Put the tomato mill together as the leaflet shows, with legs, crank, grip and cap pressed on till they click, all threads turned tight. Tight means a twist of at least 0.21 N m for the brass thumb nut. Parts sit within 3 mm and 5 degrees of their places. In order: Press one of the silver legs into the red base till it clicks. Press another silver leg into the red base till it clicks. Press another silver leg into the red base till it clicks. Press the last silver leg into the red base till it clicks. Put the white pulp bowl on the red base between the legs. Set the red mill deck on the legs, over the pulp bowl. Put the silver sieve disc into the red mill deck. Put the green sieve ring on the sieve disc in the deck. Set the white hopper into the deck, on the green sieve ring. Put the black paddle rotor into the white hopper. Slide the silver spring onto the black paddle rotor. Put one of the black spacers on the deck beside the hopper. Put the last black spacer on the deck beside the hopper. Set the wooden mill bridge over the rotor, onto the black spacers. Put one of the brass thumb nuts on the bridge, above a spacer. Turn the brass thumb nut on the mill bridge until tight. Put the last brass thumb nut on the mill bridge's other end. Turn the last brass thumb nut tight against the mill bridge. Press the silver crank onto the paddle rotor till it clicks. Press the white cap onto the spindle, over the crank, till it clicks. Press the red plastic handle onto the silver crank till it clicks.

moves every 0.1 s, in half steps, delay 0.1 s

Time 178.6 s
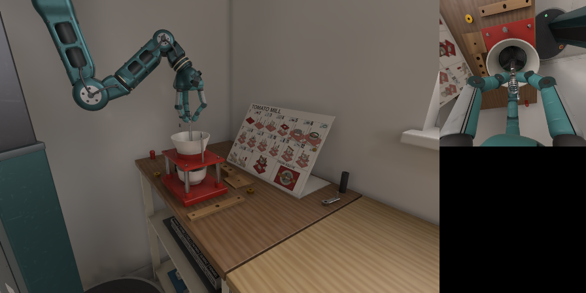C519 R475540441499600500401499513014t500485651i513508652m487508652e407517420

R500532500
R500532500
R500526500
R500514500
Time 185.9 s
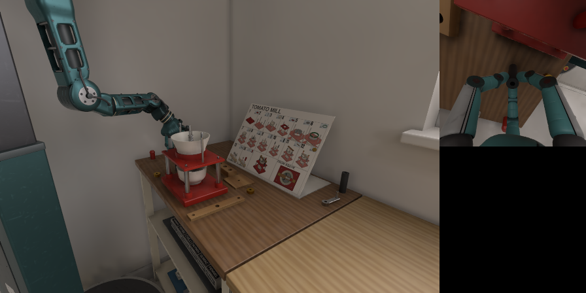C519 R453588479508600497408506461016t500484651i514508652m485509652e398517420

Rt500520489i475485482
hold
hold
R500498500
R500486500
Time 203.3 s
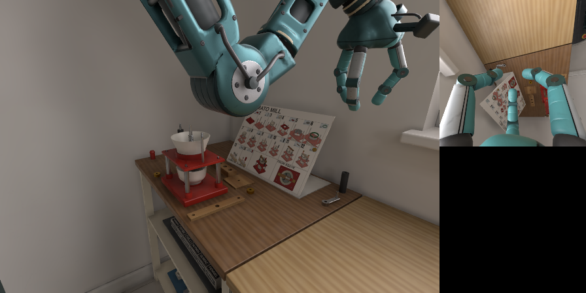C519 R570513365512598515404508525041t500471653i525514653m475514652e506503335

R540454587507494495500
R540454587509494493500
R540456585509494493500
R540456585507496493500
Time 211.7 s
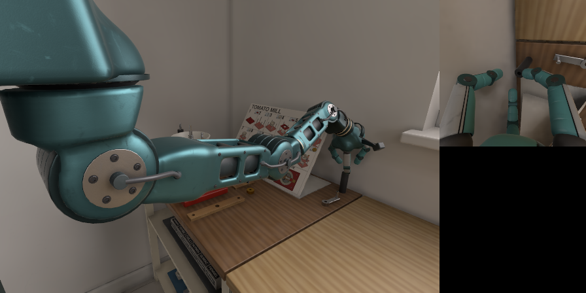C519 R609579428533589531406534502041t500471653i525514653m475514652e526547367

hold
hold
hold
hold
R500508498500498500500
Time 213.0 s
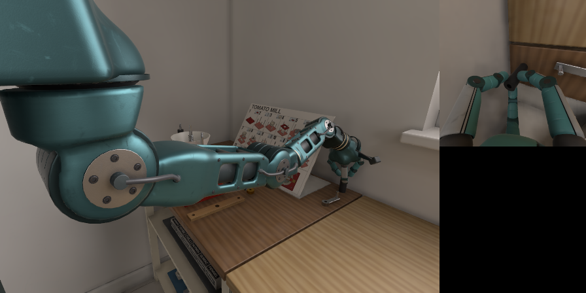C519 R609589428533589531406535501021t500482654i516509654m483510654e525552366

Rt500513492i482490489m517490489
Rt500521487i473484481m526485481
Rt500523486i471483478m528484479
Ri472484479m528484480
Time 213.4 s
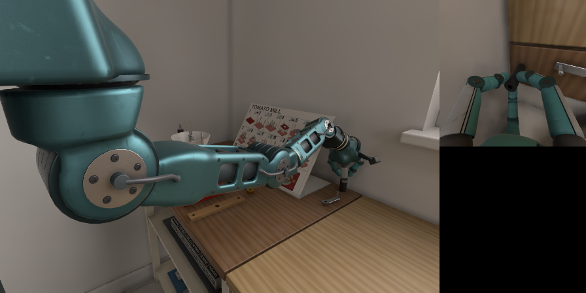C519 R609590428533589531406535501017t500484651i514508652m484509652e525551366

Rt500521489
Rt500520489
R500498498
R499488496
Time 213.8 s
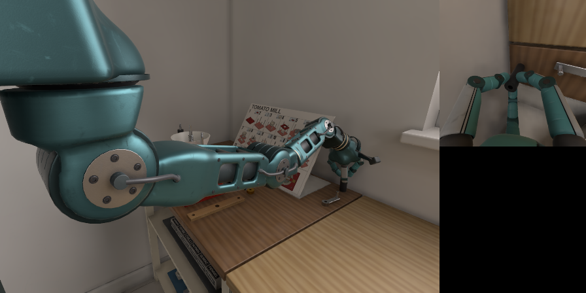C519 R609589428533589531406535501016t500485651i514508652m484509652e525552366

R497476490
R488460471497496505500
R475452449493492509500
R464444432491488511500
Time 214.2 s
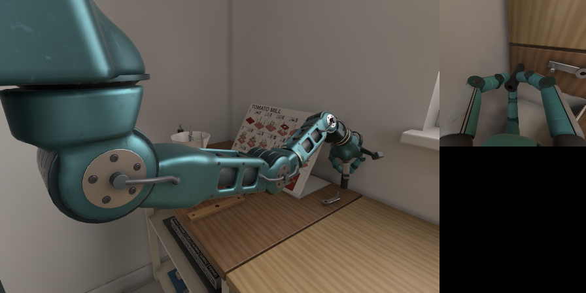C519 R606582422530591530405532498016t500485651i514508652m484509652e525556363

R456444429491486511500
R443450439491484507500
R427462456490482501500
R412478478490480497500
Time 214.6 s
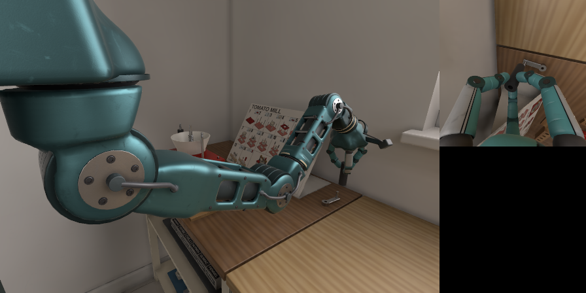C519 R594572410523593527405528486016t500485651i514508652m484509652e524564359

R401494500489476495500
R400512518490472497500
R405528531490472501500
R412540538492474503500
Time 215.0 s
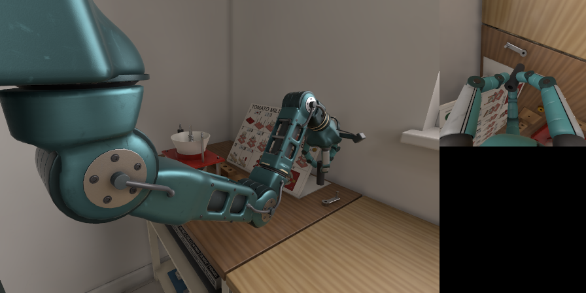C519 R574574412521595525410529466016t500485651i514508652m484509652e515574361

R419546540497478505500
R424550537503482504500
R430550536506486503500
R434548533508488503500
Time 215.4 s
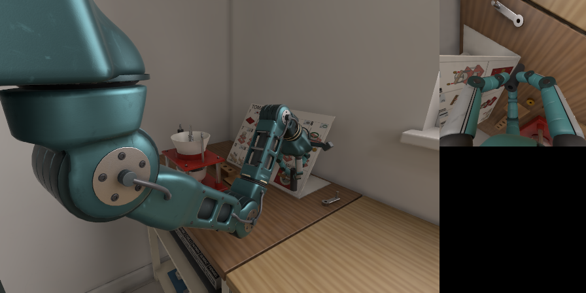C519 R559583419516595527415527455016t500485651i514508652m484509652e508580361

R440544531508490503500i472485480
R457534522506494501500
R474520514506496499500i472485480
R485514506i472485480
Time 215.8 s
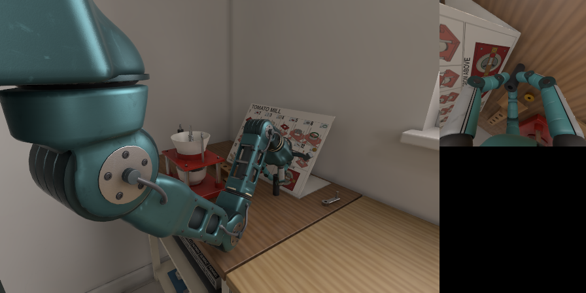C519 R548590425514593534418530452016t500485651i514508652m484509652e499588359

Ri472486480
Ri472486481
Ri472486481
Ri472486481
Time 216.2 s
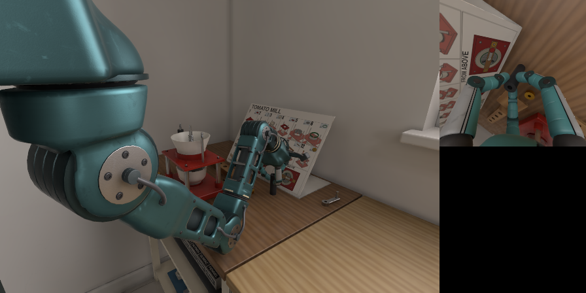C519 R547590426514593535418530451016t500485651i513508652m484509652e498588359

R502508498i472486481
R502502500i472486481e500494500
R502492500i472486481e500484500
R502478500i472486481e500474498
R502466498i472486480e500464500
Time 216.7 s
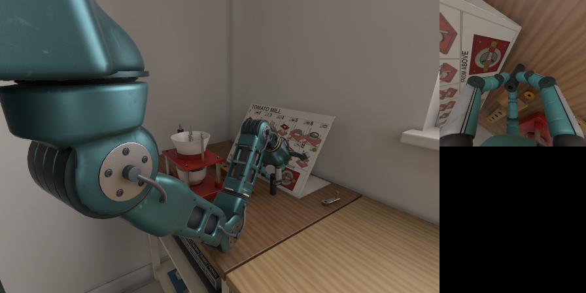C519 R547589426513593534418529451016t500485651i513508652m484509652e498585359

R502458498500500500500i472486480e502458500
R502454500i472486480e502454502
R502448500i472486480e503452504
R500448500i472486480e503452504
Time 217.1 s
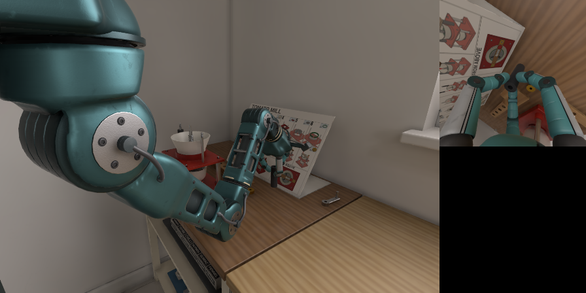C519 R547579426513593534418529451016t500485651i513508652m484509652e499576359

R500450500i472486480e503454504
R500458500i472486480e500458500
R500458500i472486480e500458500
R500460500i472487480e500458500
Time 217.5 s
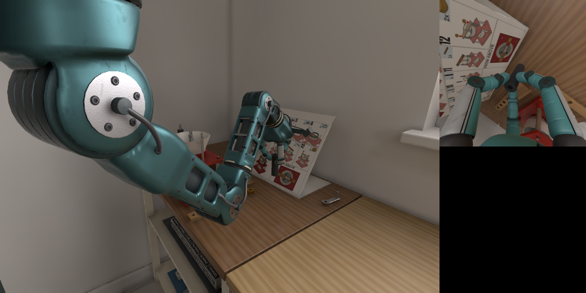C519 R547569426513593534418529451016t500485651i513508652m484509652e499567359

R500458500i472487480e500458500
R500460498i472487480e500460500
R500460498i472487480e500460500
R500458500i472487480e500458500
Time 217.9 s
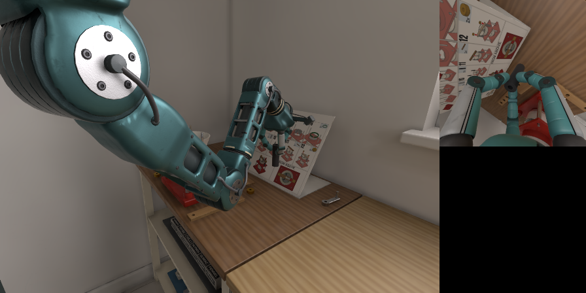C519 R547561426513593534418529451016t500485651i513508652m484509652e499558359

R500458500i472487480e500456500
R500456500i472487480e500456500
R500458500i472487480e500458500
R500460500i472487480e500458500
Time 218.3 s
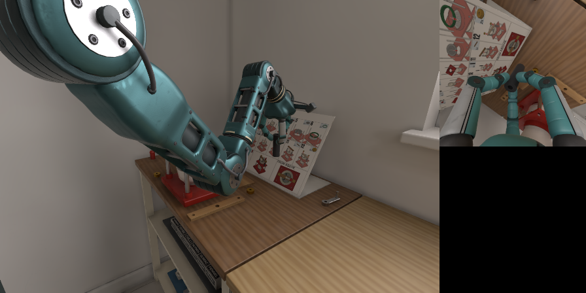C519 R547553426513593534418529451016t500485651i513508652m484509652e499551359

R500458500i472487480e500458500
R500458500i472487480e500458500
R500458500t499520489i472487480e500458500
R500458500t499520489i472487480e500458500
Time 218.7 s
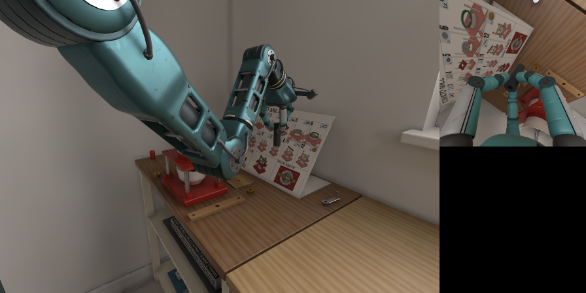C519 R547542426513593534418529451016t500485651i513508652m484509652e499540359

R500458500t499520489i472487480e500458500
R500456500t499520489i472487480m528484480e500458500
R500456500t499520489i471487481e500458500
R500456500t499520489i471487480e500456500
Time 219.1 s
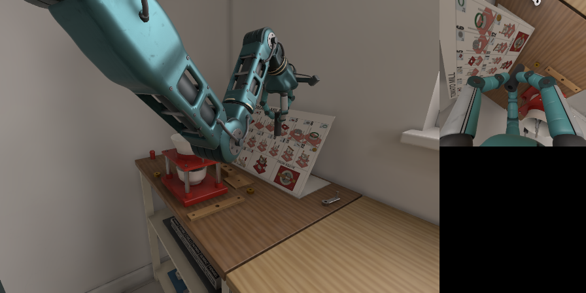C519 R547535426513593534418529451016t500485651i513508652m484509652e499533359

R500458500t499520489i471488480e500458500
R500460500t499520489i471488480e500458500
R500458498t499520489i471488480e500458500
R500458498t499520489i471488480e500458500
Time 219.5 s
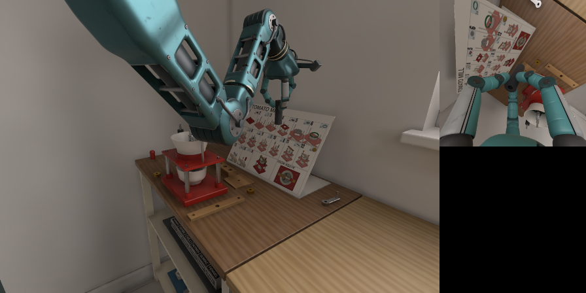C519 R547526426513593534418529451016t500485651i513508652m484509652e499524359

R500458500t499520489i471488480e500458500
R500460500t499520489i471488480e500458500
R500456500t499520489i471488480e500458500
R500458500t499520489i471488480e500458500
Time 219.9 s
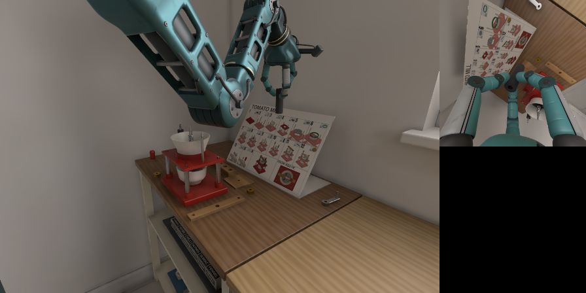C519 R547517426513593534418529451016t500485651i513508652m484509652e499515359

R500462500t499519489i471488480e498460498
R500470500t499519489i471488480e495464495
R500478500i471488481e497472496
R500486500t499519490i471488481e500486498
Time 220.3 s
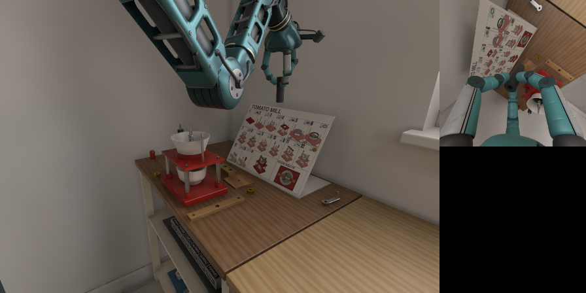C519 R547509426513593534418529451016t500485651i513508652m484509652e498506359

Rt499519490i471488481
Rt499519489i471488480
Rt499519489i471488480
Rt499519489i471488480
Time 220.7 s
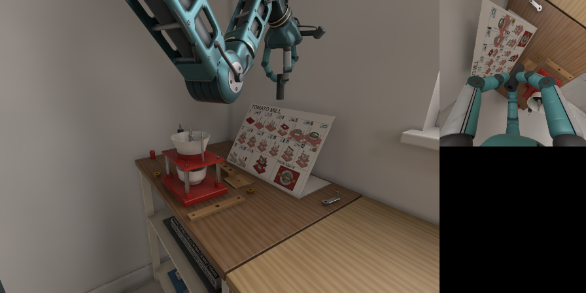C519 R547507426513593534418529451016t500485651i513508652m484509652e498505359

Rt499519490i471488481
R498498498t499519490i471488481
R490502499500498500500t499519490i471488481
R480506499498494500500t499519489i471488480m529484479
R457512498498490500500t499519489i471488480
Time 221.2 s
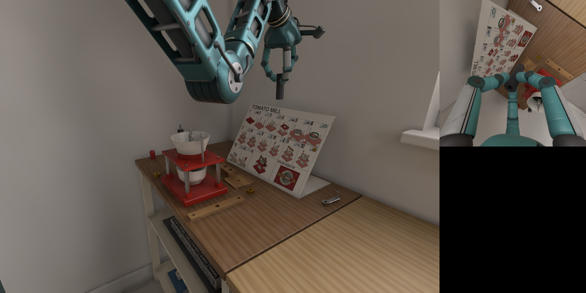C519 R546507426513593534418529451016t500485651i513508652m484509652e498505358

R437516497498486502500t499519490i471488481
R417522495498480502500t499519490i471488481
R407524497500476502500t499519490i471488481
R402528495500476502500t499519490i471489481
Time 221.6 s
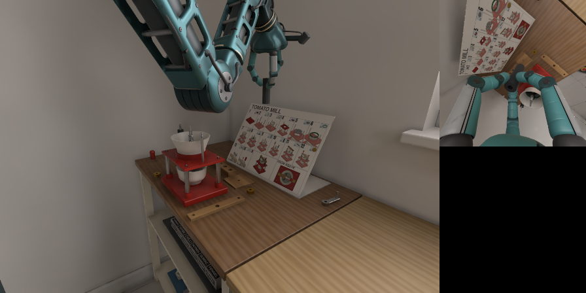C519 R534511425509594534423528442016t500485651i513508652m484509652e492509356

R400528496498476502500t499519490i471489481
R402528495498476502500t499519490i471489481
R402526495500474502500t499519489i471489481
R402526495500474502500t499519489i471489481
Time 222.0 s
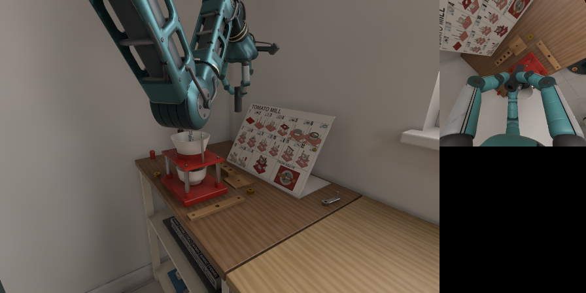C519 R510518424501594534436527428016t500485651i513508652m484509652e480517349

R402528495500476502500t499519490i471489481
R413526496502478502500t499519490i471489481
R425522496502482502500t499519490i471489481
R451520499500488502500t499519490i471489481
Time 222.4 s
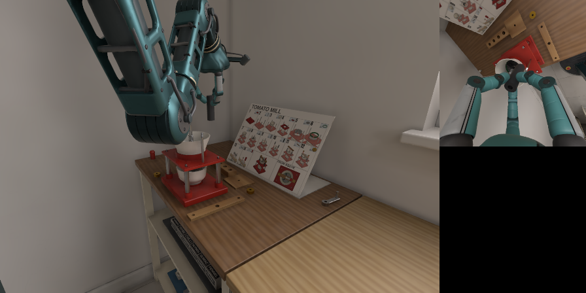C519 R492523424495594535448527419016t500485651i513508652m484509652e474520344

R476520499500494502500t499519490i471489481
R492514501t499519490i471489481
Rt499519490i471489481
Rt499519490i471489481
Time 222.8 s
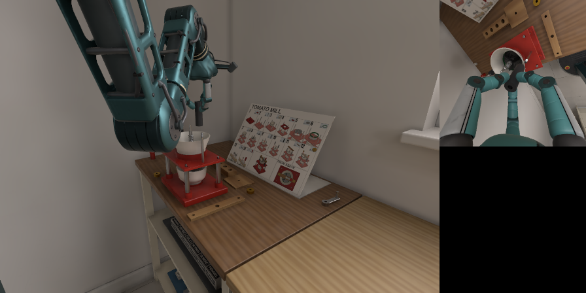C519 R485526423493593535452527416016t500485651i513508652m484509652e471522341

Rt499519490i471489481
Rt499519490i471489481
Rt499519490i471489481
Rt499519490i471489481
Rt499519490i471489481
Rt499519490i471489481
R504502497498498500500t499519490i471489481
R509506493496498501500t499519490i471489481
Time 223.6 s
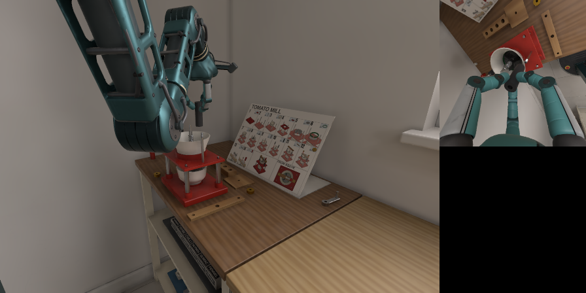C519 R485527423492593535452527416016t500485651i513508652m484509652e472522341

R511512492496500499500t499519490i471489481
R509518495496500499500t499519490i471489481
R506520497t499519490i471489481
R502520500t499519490i471489481
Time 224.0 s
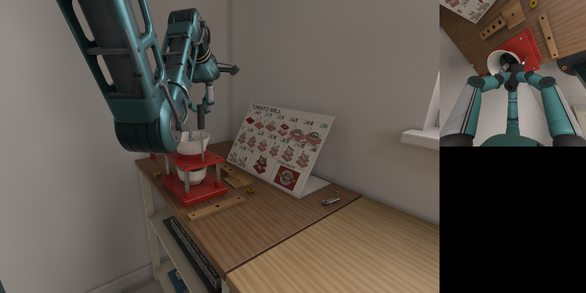C519 R487529422493594532453525415016t500485651i513508652m484509652e472522340

R500518500t499519490i472489481
R500516500t499519490i472489481
R500510498t499519490i472489482
Rt499519490i471489482
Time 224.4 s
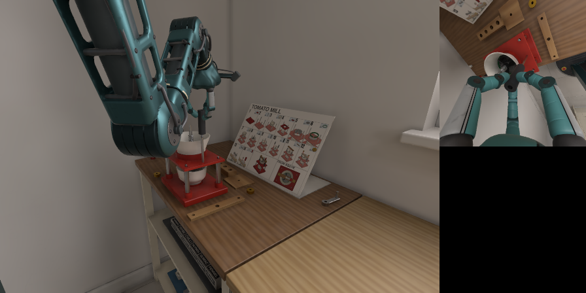C519 R487533422493595532453525415016t500485651i514508652m484509652e471523338

Rt499519490i471489482
Rt499519490i471489481
R500500500t499519490i471489481
R500508500t499519490i471489481
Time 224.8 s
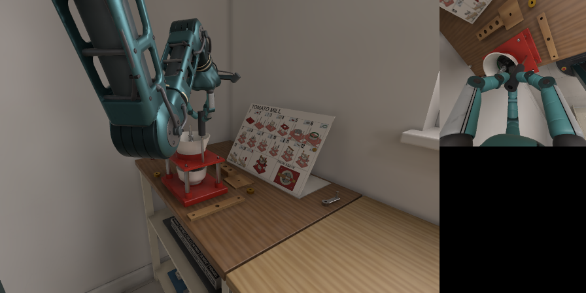C519 R487533422493595532453525415016t500485651i514508652m484509652e471523337

R500520500t499519490i471489481
R500538500t499519490i471490481
R500552500t499519490i471490481
R500558500t499519490i471490481
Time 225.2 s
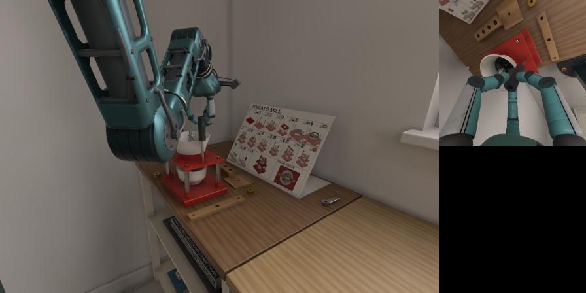C519 R487541422493595532453525415016t500485651i514508652m484509652e471525334

R500558500t499519490i471490481
R500558498t499519490i471490481
R500554498t499519490i471490481
R500540500t499519490i471490481
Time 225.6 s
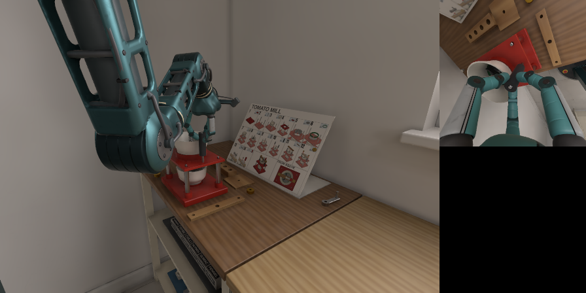C519 R487552422492595532453525415016t500485651i514508652m484509652e470526329

R500526500t499515492i477490486m524486484
R500512500t500506497i490497495m510494495
Rt500499500i501500500m500500501
Rt500499500m499500500
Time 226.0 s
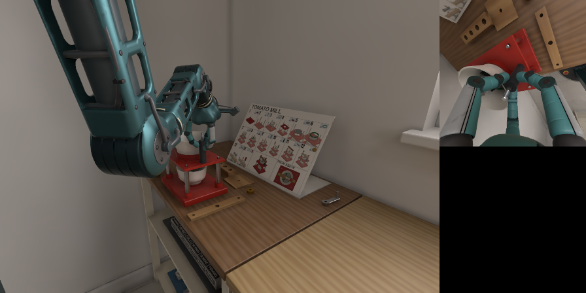C519 R487557422493595532453525415019t500483652i515508653m483510652e469526327

R502500500t500499500i501501500m499501500
Rt500498499i501501499m499501499
Rt500495499i505503499m496502499
Rt500493501i507504500m494504500
Rt500494501
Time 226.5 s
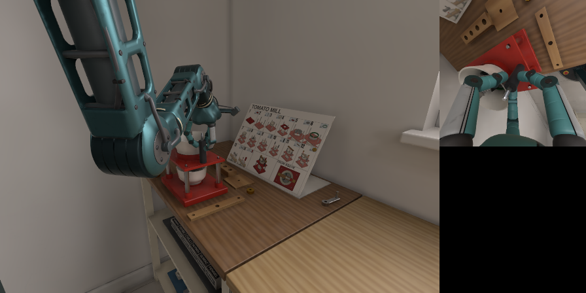C519 R487557422493595532453525415027t500479651i518510652m480511652e469526327

Rm498501501
Rt500498500
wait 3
R500498500
R500488500
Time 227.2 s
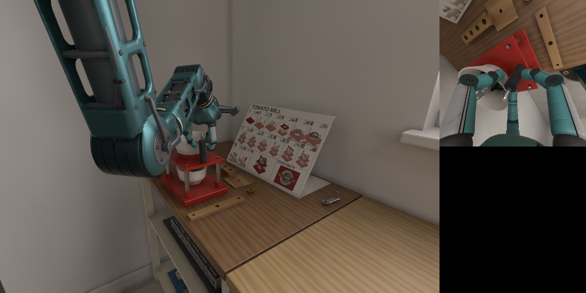C519 R487557422493595532453525415036t500474652i523513653m477513653e469526327

R500474500
R500454500
R500438500
R502442498498500500500
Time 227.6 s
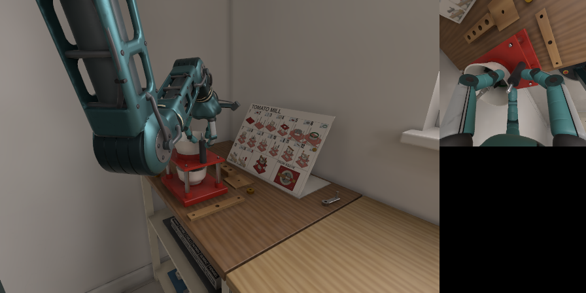C519 R487549422493594532453525415036t500474652i523513653m477513653e470526330

R503456494494500499500t500499500i501501500m499500500
R508484487490500499500
R512512482488500498500t500498500i502501500m498501500
R517546475483500496500
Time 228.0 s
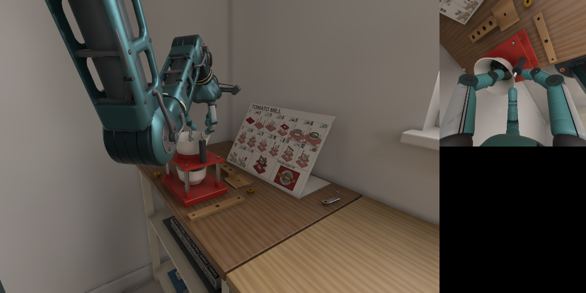C519 R488542421493596528453522414037t500473652i523514653m477513653e471525334

R520572469479500495500t500498500i502501500m498501500
R524588466477498493500t500498500
R524594466479498493500t500498500i502501500m498501500
R520596469481500495500
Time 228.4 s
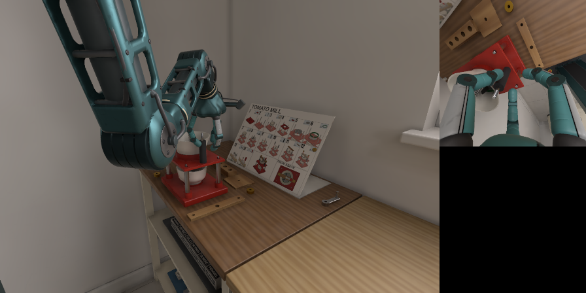C519 R492556414496599514454511412042t500471652i525515653m475515653e471525331

R516592473483500496500t500498501
R513586480487498496500
R508582487492500497500t500499500
R503578494496500499500
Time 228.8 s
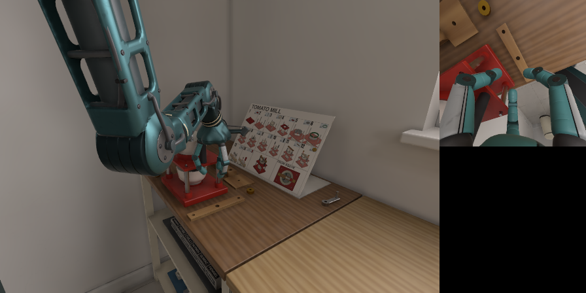C519 R496578408500600501455501411045t500468653i527515653m473515653e470526328

R502572498
R502556500
R500538500
R500518500
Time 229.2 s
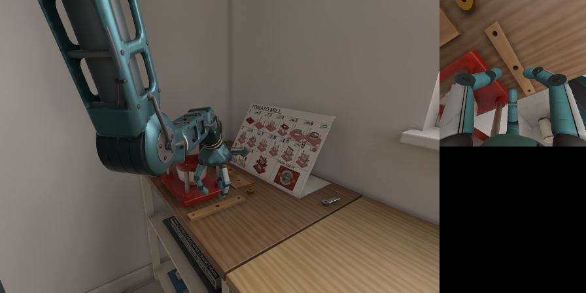C519 R497592407500600499455500411045t500468652i527515653m473515653e471526329

hold
R500500500
hold
hold
R498508500500502500500
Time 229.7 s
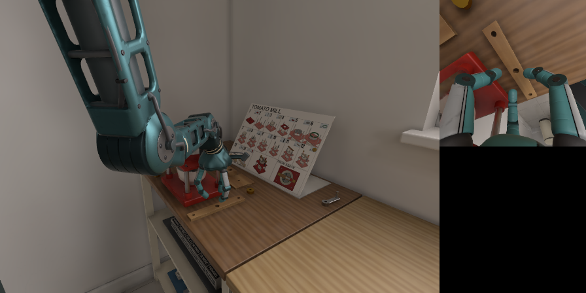C519 R496593407500600500455500411045t500468652i527515653m473515653e471526329

R498518502
R498532502
R498542502t500503500i497498500m503498500
R498538502t500505500i495497500m505497500
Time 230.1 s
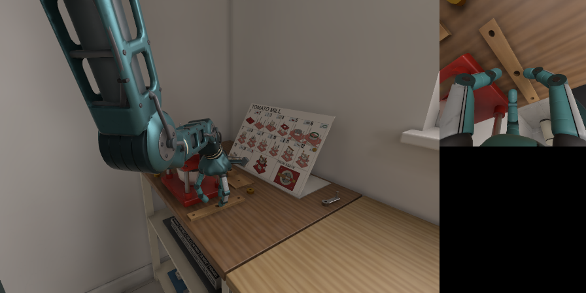C519 R496600407500600500454500411044t500469652i526515653m474515653e471525330

R500526500
Rt500505500i499500500m505497500
R500506498500502500500t500502500m506497499
Ri496498499m503498499
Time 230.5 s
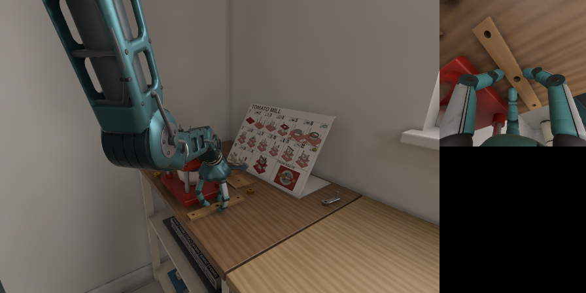C519 R496602408500600500454500411039t500473653i526515653m477513653e471525331

Rt500504498i491495497m507496497
R500494498t500505498i490494497m508496497
R500482498t500505498m507496497
R500470500t500503499i491495497m505497498
